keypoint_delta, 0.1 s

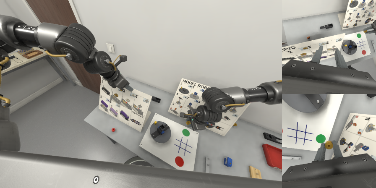R 306 582 246, 3 98 21, -5 -21 98, 24. L -68 366 360, 41 86 29, 58 0 -82, 40. Base. Head 5 50. Camera 720, 0 77 64, 100 0 0

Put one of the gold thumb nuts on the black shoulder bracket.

R472501506499496515492507467 L500499500500500500500500500 B500500500
